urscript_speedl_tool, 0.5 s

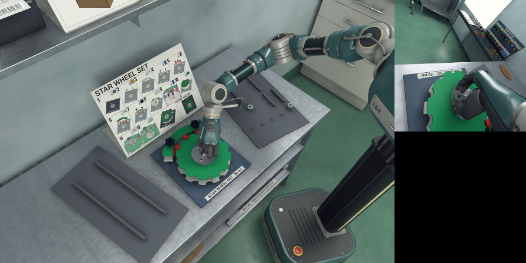R 63 947 617, -1 100 0, -11 0 -99, 33, tips 14 22 124, 25 70 125, 6 71 125, -10 40 62, -21 39 56. Base. Camera 1812, 0 80 59, 100 -1 0

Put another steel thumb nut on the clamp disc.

speedl(in_tool([0.044, -0.086, -0.065, 0.00, 0.00, -0.10]), a=5)
rq_move(167)
set_thumb([0.000, 0.000, 0.000])
set_index([0.000, 0.000, 0.000])
set_middle([0.000, 0.000, 0.000])
set_ring([0.000, 0.000, 0.005])
set_little([0.000, -0.001, 0.005])
set_base([0.000, 0.000, 0.000])
